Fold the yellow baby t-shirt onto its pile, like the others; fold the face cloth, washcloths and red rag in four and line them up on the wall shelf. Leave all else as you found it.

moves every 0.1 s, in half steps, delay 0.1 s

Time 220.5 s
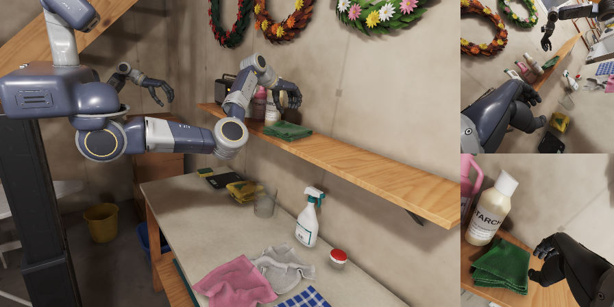C522 R555550501530594518581465548030t515524624i521569625m504570625r487570622l473572610e499556418 L426562564546588492413547516029t515475624i521432625m504431625r487432622l473429609e338585545

R498490480499502502500
hold
hold
hold
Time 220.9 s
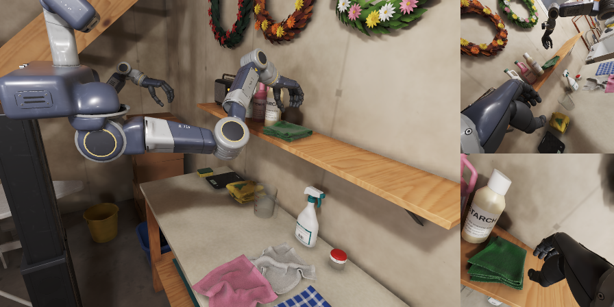C522 R555549498529594517582466547030t515524624i521569625m504570625r487570622l473572610e500555416 L426562564546588492413547516029t515475624i521432625m504431625r487432622l473429609e338585545

hold
hold
R500498494
hold
hold
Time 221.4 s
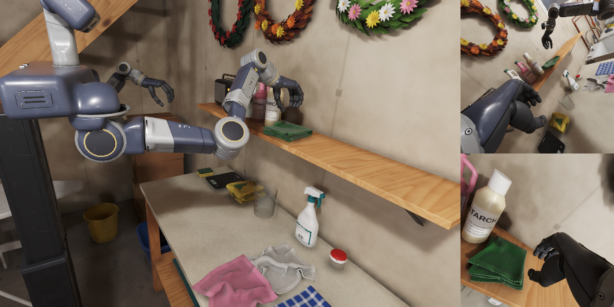C522 R555549498529594517582466547030t515524624i521569625m504570625r487570622l473572610e500555416 L426562564546588492413547516029t515475624i521432625m504431625r487432622l473429609e338585545

hold
R489504504501504496500t500501500i500499500m500499500r500499500l500499500
R477508512504510493500
R462514523505516488500
R453518528504522485500
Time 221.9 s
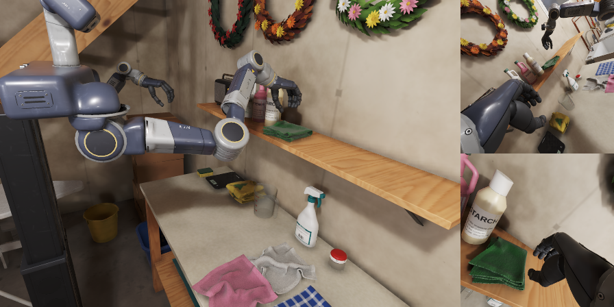C522 R553550500532593517582463544029t515525624i521568625m504569625r487570622l473572610e500557417 L426562564546588492413547516029t515475624i521432625m504431625r487432622l473429609e338585545

R449520533506524484500e488512532
R447520534506522484500e486508538
R449518533506522484500e483506541
R450520531506524484500
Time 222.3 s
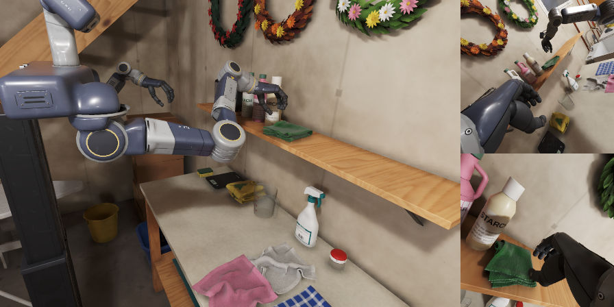C522 R544554507546588514583452528028t515525624i521568625m504569625r487569622l473571610e497560423 L426562564546588492413547516029t515475624i521432625m504431625r487432622l473429609e338585545

R454524532504524483500
R460528534503522484500
R469534537503522484500
R473540538500524484500
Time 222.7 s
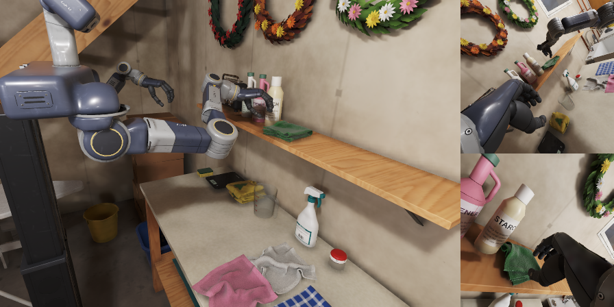C522 R534559515558581508580441512028t515525624i521568625m504569625r487569622l473571610e492561434 L426562564546588492413547516029t515475624i521432625m504431625r487432622l473429609e338585545

R475542539500524484500
R476540537502522486500
R480530530500518487500
R486520520501512490500
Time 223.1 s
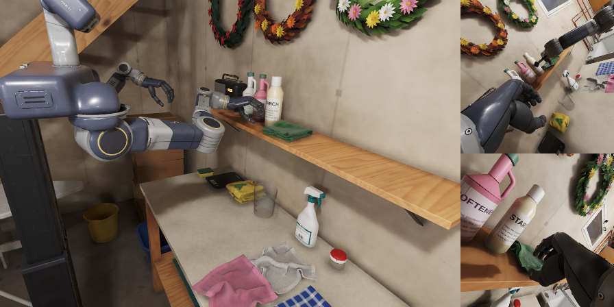C522 R530568524568574497574432498028t515525624i521568625m504569625r487569622l473571610e482563448 L426562564546588492413547516029t515475624i521432625m504431625r487432622l473429609e338585545

R492510506501506496500
hold
R500498494500500500500
hold
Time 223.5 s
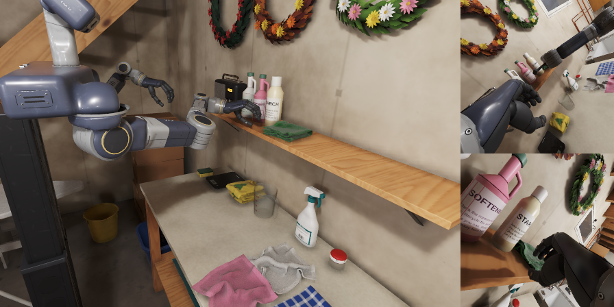C522 R528570527571571493570429493028t515525624i521568625m504569625r487569622l473571610e476563454 L425562564546588492413547516029t515475624i521432625m504431625r487432622l473429609e338585545

R500500497
R503502497500500503500
R507504495
R511504493500500506500
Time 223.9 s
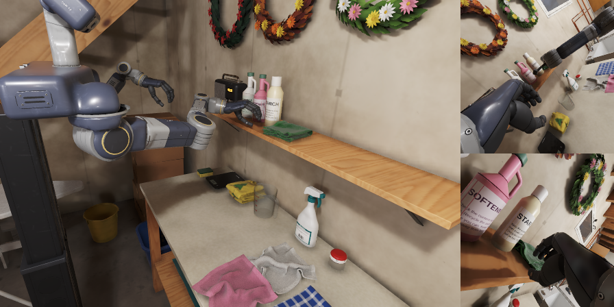C522 R528571527570571493571430494028t515525624i521568625m504569625r487569622l473571610e476563454 L426562564546588492413547516029t515475624i521432625m504431625r487432622l473429609e338585545

R515508492501500508500
R516508493502500510500
R518508494502500507500
R515508495502500507500
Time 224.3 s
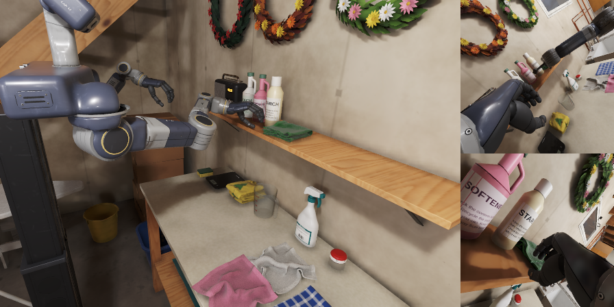C522 R531573527566575494574434493028t515525624i521568625m504569625r487569622l473571610e477563453 L426562564546588492413547516029t515475624i521432625m504431625r487432622l473429609e338585545

R515508495501500508500
R515504495500500506500
R516502493500500503500
R516500493
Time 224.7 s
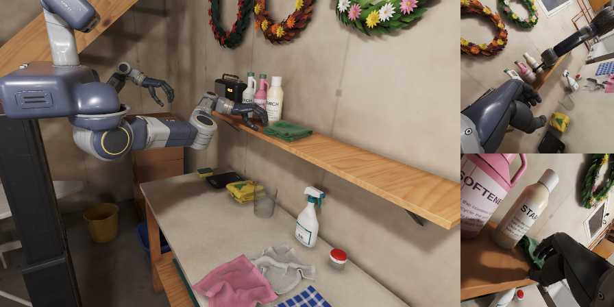C522 R535575527562578494578438493028t515525624i521568625m504569625r487569622l473571610e477563453 L426562564546588492413547516029t515475624i521432625m504431625r487432622l473429609e338585545

R519500493
R519500493
R519500493
R516498493
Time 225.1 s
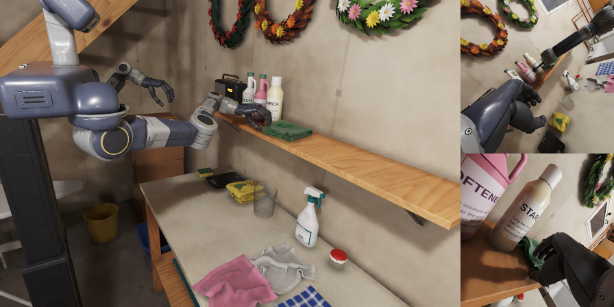C522 R539575526562578494578438493028t515526624i521568625m504569625r487569622l473571610e478562453 L426562564546588492413547516029t515475624i521432625m504431625r487432622l473429609e338585545

R514494493t500499500
R511488493501500496500
R506482492500500494500
R506484492500500494500
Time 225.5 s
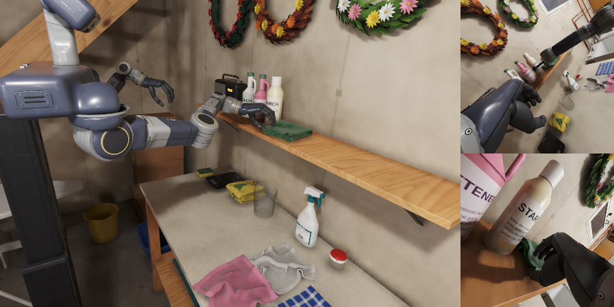C522 R542574526562578494578437493028t515525624i521568625m504569625r487569622l473571610e478561452 L426562564546588492413547516029t515475624i521432625m504431625r487432622l473429609e338585545

R509490492501500493500
R512496492501500493500
R509500492
R505500494
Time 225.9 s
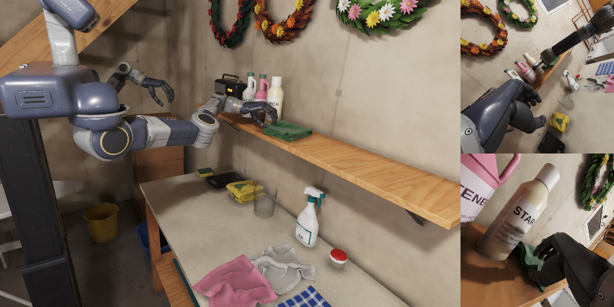C522 R545572525566575494574434493028t515525624i521568625m504569625r487569622l473571610e479561452 L426562564546588492413547516029t515475624i521432625m504431625r487432622l473429609e338585545

hold
hold
hold
hold
R497500495t500504500i500495500m500496500r500495500l500496500
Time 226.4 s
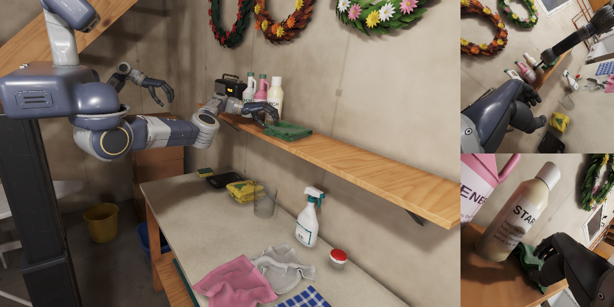C522 R546572525566575494574433493028t515525624i521568625m504569625r487569622l473571610e479561451 L426562564546588492413547516029t515475624i521432625m504431625r487432622l473429609e338585545

R495500496t500505500
R495502496t500505500i500494500m500495500r500494500l500495499
R494502495t500504500i500494500m500495500r500494500l500494499e500492503
R494502495t500504500i500494500m500495500r500494500e500496500
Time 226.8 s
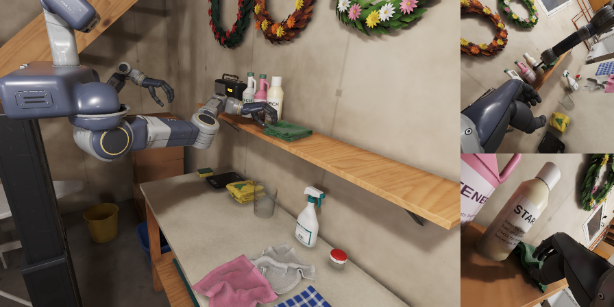C522 R545573525566575494574433493018t515530624i521562626m504564625r487564622l473566609e479562452 L426562564546588492413547516029t515475624i521432625m504431625r487432622l473429609e338585545

R495500496t500504500i500494500m500495500r500494500l500496500
R495502496t500504500i500494500m500495500r500494500l500496500
R495502496t500504500i500494500m500495500r500494500l500496500
R494502495t500505500i500494499m500495500r500494500l500496500
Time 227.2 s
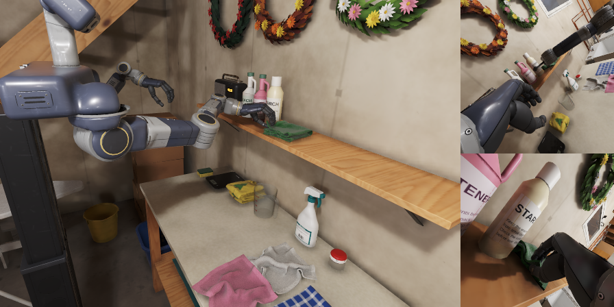C522 R544573525566575494574433493008t515534624i521556626m504559625r487557622l473561609e479561451 L426562564546588492413547516029t515475624i521432625m504431625r487432622l473429609e338585545

R494502495t500505500i500493499m500495500r500494500l500496500
Rt500506500m500495500r500494500l500496500
Rt500507499i500494498m500495500l500496500
Rt500504499i500497499m500495500l500496500
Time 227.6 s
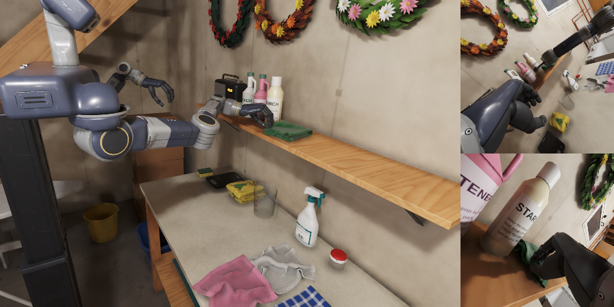C522 R543574525566575494574433493001t515536626i522552626m504552626r487549622l473556609e479562451 L426562564546588492413547516029t515475624i521432625m504431625r487432622l473429609e338585545

Rt500507498i499496498m500499499l500494500
Rt500511497i499493498m500499499
Rt501516495i499491497m500498498
Rt501516495i499489497
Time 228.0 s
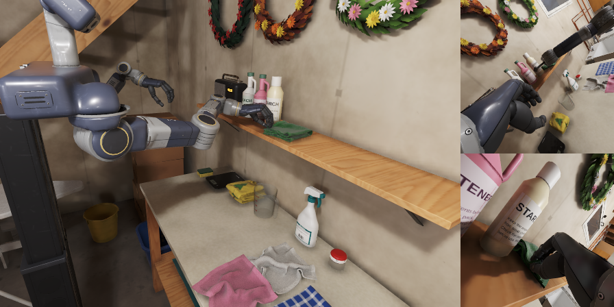C522 R543574525566575494574433493000t515537625i522553626m504551626r487547622l472549609e479562451 L426562564546588492413547516029t515475624i521432625m504431625r487432622l473429609e338585545

Rm500496498
R498498496t501516495
R498494496
R498490496
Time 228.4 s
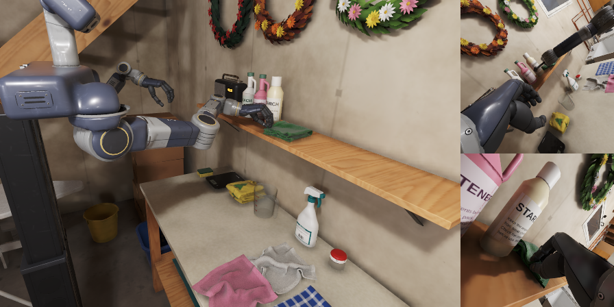C522 R543574525566575494574433493000t515537625i522552626m504551626r487547622l473549609e479562451 L426562564546588492413547516029t515475624i521432625m504431625r487432622l473429609e338585545

R497484495500500497500
R496478492
R498478490500498500500
R496480489
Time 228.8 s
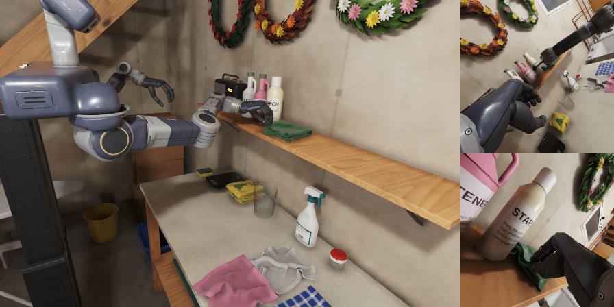C522 R543570524567574494573433493000t514538625i522552626m504551626r487547622l473549609e480561451 L426562564546588492413547516029t515475624i521432625m504431625r487432622l473429609e338585545

R496488483500494500500
R491494479500492500500
R491500474500490500500
R491500474500490500500
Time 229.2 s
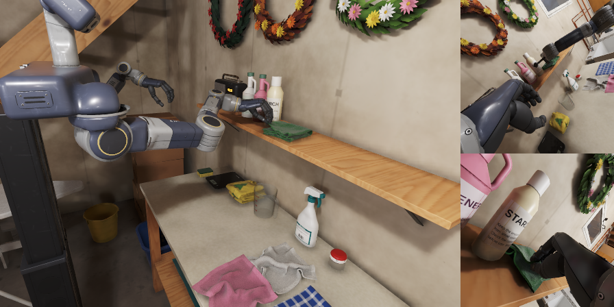C522 R542568522567574497574433497000t514538625i522552626m504551626r487547622l473549609e483562447 L426562564546588492413547516029t515475624i521432625m504431625r487432622l473429609e338585545

R493506478500492500500
R491512482500494500500
R493516484500494500500
R493516486500494500500
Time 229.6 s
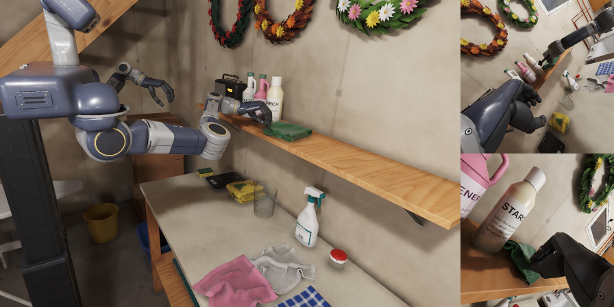C522 R541570518567574500574433501000t514538625i522552626m504551626r487547622l473549609e488566440 L426561564546588492413547516029t515475624i521432625m504431625r487432622l473429609e338585545

R496514489500496500500
R498508490500496500500
hold
hold
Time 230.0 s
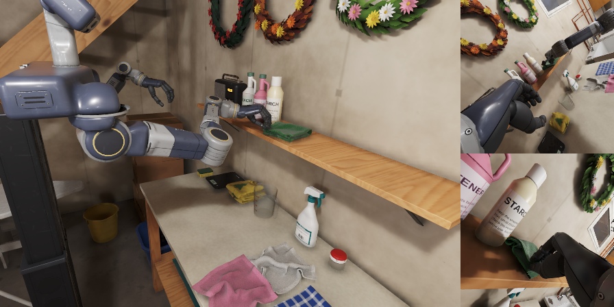C522 R540573516567574503574433504000t514538625i522552626m504551626r487547622l473549609e489569436 L426562564546588492413547516029t515475624i521432625m504431625r487432622l473429609e338585545

hold
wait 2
R503502500502496501500
R507502504502494501500
R507500501t501510496i499496498m500501499r500504500l499504501e503494497
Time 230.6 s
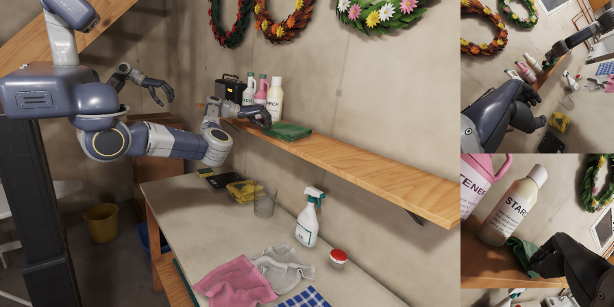C522 R540573517567574504574433505000t514538625i522552626m504551626r487547622l473549609e490569436 L426562564546588492413547516029t515475624i521432625m504431625r487432622l473429609e338585545

R504496498501498498500t501499499i499508501m500509500r500512500l499510501
R503496497t501491499i499512500m500511500r500515501l499516501
R503496497t501491499i499515500m500513500r501510500l500513500
R503494497i500507498m500508500r501508499l501507499
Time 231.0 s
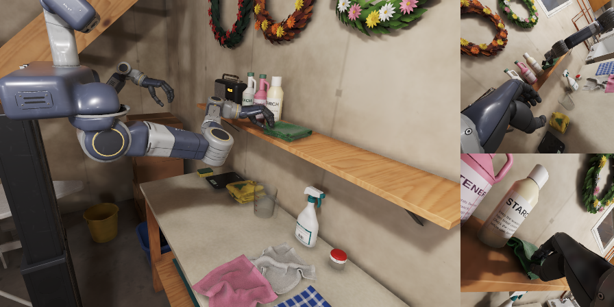C522 R542573518567574506574433506010t515534624i521558627m504560625r487560622l471561610e490568435 L426562564546588492413547516029t515475624i521432625m504431625r487432622l473429609e338585545

R501494496i500505499r500505499l501504499
R501496496
R504496495l500502500
Rl500501500
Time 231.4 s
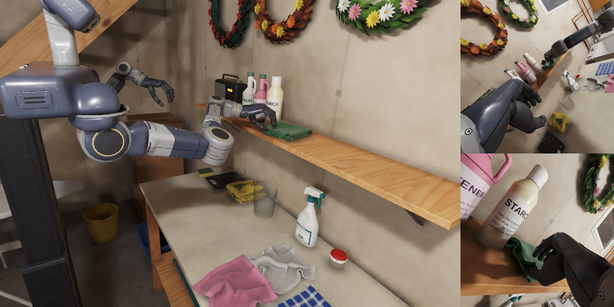C522 R542572518567574506574433506022t515528624i521565625m504566625r487566621l472567609e490568435 L426562564546588492413547516029t515475624i521432625m504431625r487432622l473429609e338585545

hold
R498498496
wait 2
R488496495500500503500
R475494495
R461492493499500504500
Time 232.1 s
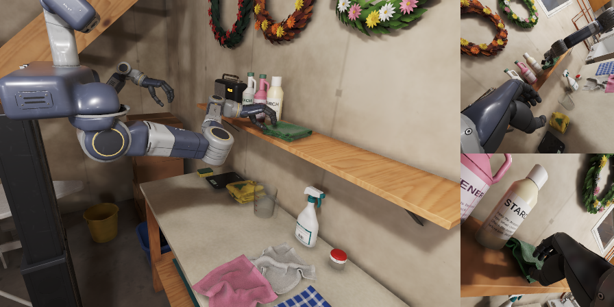C522 R542572518566575506574433506023t515528624i521566626m504566625r487566621l472568609e490567435 L426562564546588492413547516029t515475624i521432625m504431625r487432622l473429609e338585545

R457488492499498507500
R472478487499490510500
R494470479498482512500
R507466477498480512500
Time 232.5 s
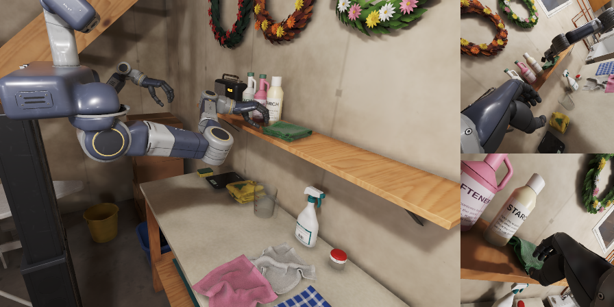C522 R534570517563577506577436507023t515528624i521566626m504566625r487566621l472568609e491568435 L426562564546588492413547516029t515475624i521432625m504431625r487432622l473429609e338585545

R509466477498478512500e521484466
R511466478497478510500
R515466479497480510500
R525470477498484509500
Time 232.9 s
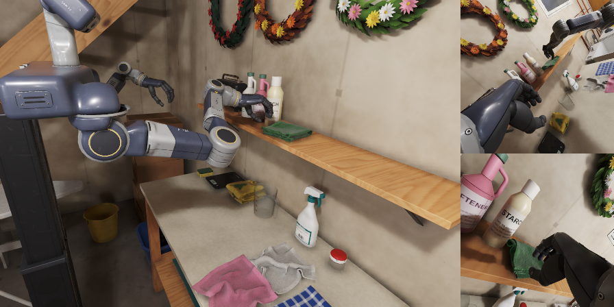C522 R535563513555582514580443521023t515528624i521566626m504566625r487566621l472568609e495565426 L426561564546588492413547516029t515475624i521432625m504431625r487432622l473429609e338585545

R535472474498488509500
R542474472496490507500
R542474472498488506500
R543476471498488506500
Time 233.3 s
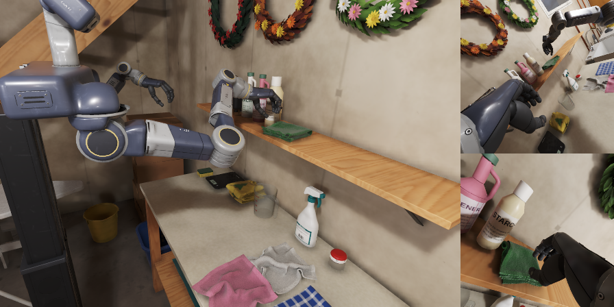C522 R542557509546587518581450532023t515528624i521566626m504566625r487566621l472568609e498563420 L426562564546588491413547516029t515475624i521432625m504431625r487432622l473429609e338585545

R543474471499490507500e509480477
R539474473499490507500
R538474474498488506500
R531478479498490506500
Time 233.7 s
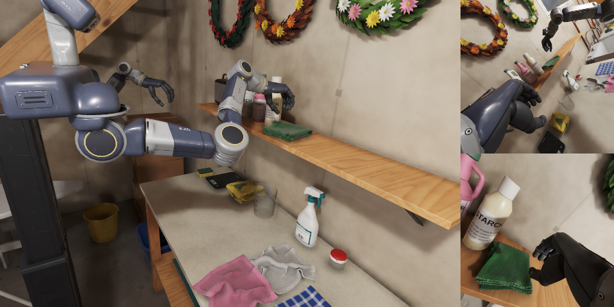C522 R551552504541589520580454539023t515528624i521566626m504566625r487566621l472568609e500559415 L426562564546588492413547516029t515475624i521432625m504431625r487432622l473429609e338585545

R523486483497494503500
R512492489
hold
hold
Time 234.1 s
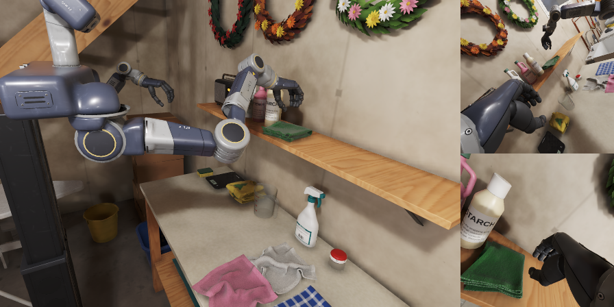C522 R557548500537591521579458545023t515528624i521566626m504566625r487566621l472568609e500556414 L426562564546588492413547516029t515475624i521432625m504431625r487432622l473429609e338585545

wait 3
R498500496
hold
R498500496
hold
hold
R501504508501498498500t500496500i500505500m500504500r500505500l500505500
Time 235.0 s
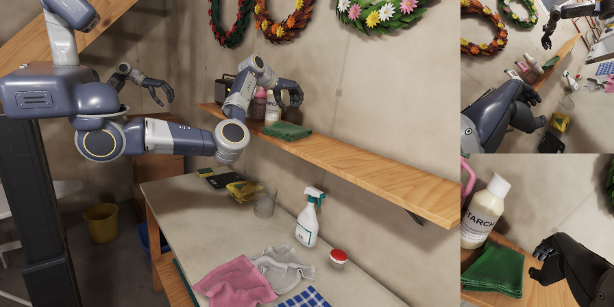C522 R557549500537591521579458545023t515528624i521566626m504566625r487566621l472568609e500557414 L426562564546588492413547516029t515475624i521432625m504431625r487432622l473429609e338585545

R503510521503496497500t500487500i500513500m500513500r500511500l500513500
R504518535504494495500t500486500i500514500m500514500r500511500l500514500
R505522544505494494500r500510500
R504524548505492494500
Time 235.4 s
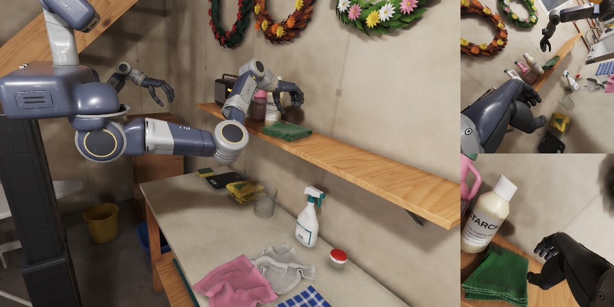C522 R558551507538589524576455546047t515516624i521578626m504578625r487576622l472581609e500558416 L426562564546588492413547516029t515475624i521432625m504431625r487432622l473429609e338585545

R505524549506492492500
R505524549506492492500
R505524546506492492500e491506526
R504528545505492494500e489506525
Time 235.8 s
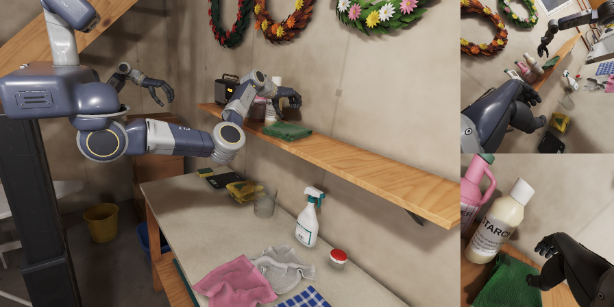C522 R560557519541586529571449549052t515513624i521580626m504580625r487580622l472583609e498561422 L426562564546588492413547516029t515475624i521432625m504431625r487432622l473429609e338585545

R505532544505492494500e488508527
R508536541505492494500
R507536538505492494500
R505530531504494495500
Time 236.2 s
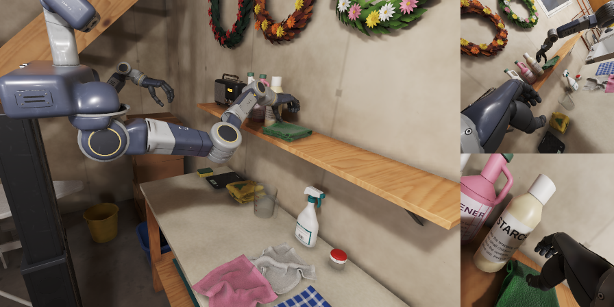C522 R561564529543583535566445552052t515513624i521580626m504580625r487580622l472583609e495562427 L426562564546588492413547516029t515475624i521432625m504431625r487432622l473429609e338585545

R503520521503496497500
R499508507
hold
R498498496
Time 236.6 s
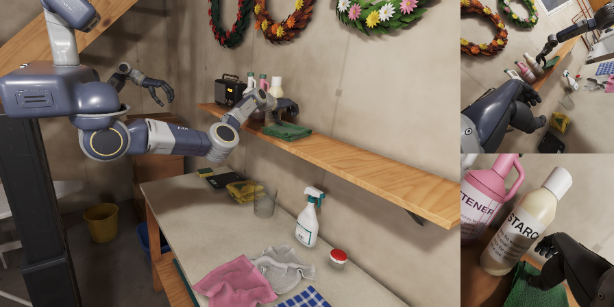C522 R562568534543582537563443553052t515513624i521580626m504580625r487580622l472583609e493564431 L426562564546588492413547516029t515475624i521432625m504431625r487432622l473429609e338585544

R498498496
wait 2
R498496496
hold
R498496496
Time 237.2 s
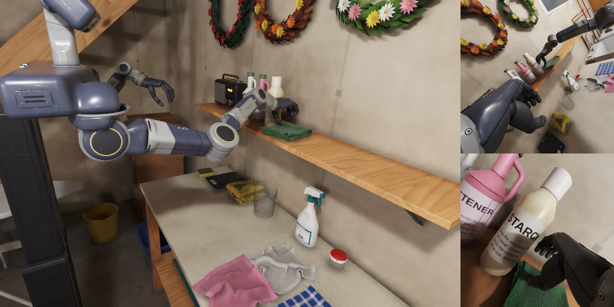C522 R562568534544582537563443552052t515513624i521580626m504580625r487580622l472583609e493564431 L426562564546588492413547516029t515475624i521432625m504431625r487432622l473429609e338585545

hold
hold
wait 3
R500502497t500505500i500497500m500497500r500497500l500496500
R501504498t500506500i500495500m500495500r500495500l500495500
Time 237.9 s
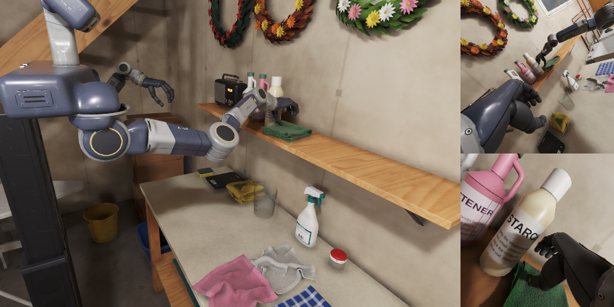C522 R562568534544582537563443552052t515513624i521580626m504580625r487580622l472582609e493563431 L426562564546588492413547516029t515475624i521432625m504431625r487432622l473429609e338585545

R503506500t500506500i500495500r500495500l500495500
R503506500t500504500i500495500m500495500r500495500l500495500
R503506500t500504500i500494500m500495500r500495500l500495500
R503504500i500495500m500495500r500495500l500495500
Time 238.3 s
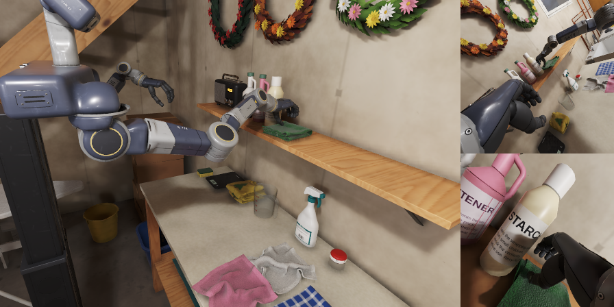C522 R563569534544582537563443552041t515519624i521575626m504575625r487575622l472577609e493563432 L426562564546588492413547516029t515475624i521432625m504431625r487432622l473429609e338585545

Rt500503500i500494500m500495500r500495500l500495500
Rt500503500i500494500m500495500r500495500l500495500
Rt500504500i500494500m500495500r500495500l500495500
Rt500504500i500494500m500495500r500495500l500495500
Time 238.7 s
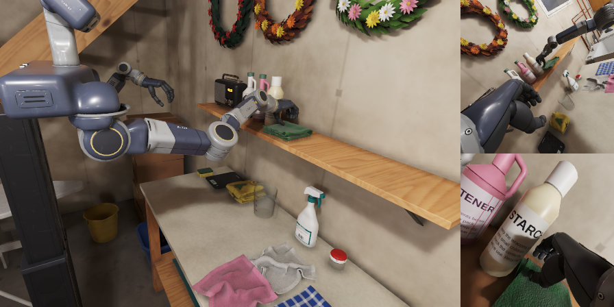C522 R564570535544582537563443552029t515523624i521567626m504568625r487568622l472569609e493563432 L426562564546588492413547516029t515475624i521432625m504431625r487432622l473429609e338585545

Rt500504500i500494500m500495500r500495500l500495500
Rt500504500i500494500m500495500r500495500l500495500
Rt500504500i500494500m500495500r500495500l500495500
Rt500505500i500494500m500495500r500495500l500495500
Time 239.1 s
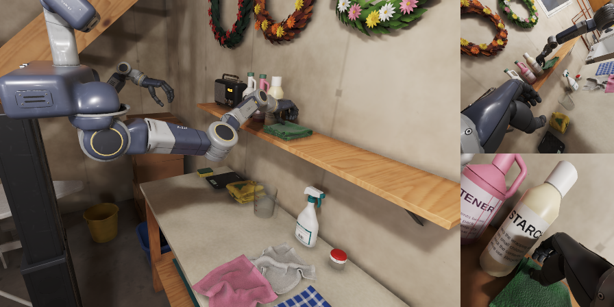C522 R564570535544582537563443552018t515527624i521559626m504562625r487562622l472563609e493563432 L426562564546588492413547516029t515475624i521432625m504431625r487432622l473429609e338585545

R498500496t500505500i500494500m500495500r500495500l500495500
R498504496t500505500i500493500m500495500r500495500l500495500
R498508496t500505500i500493499m500495500r500495500l500495500
R498508496t500505500i500493498m500495500r500495500l500495500
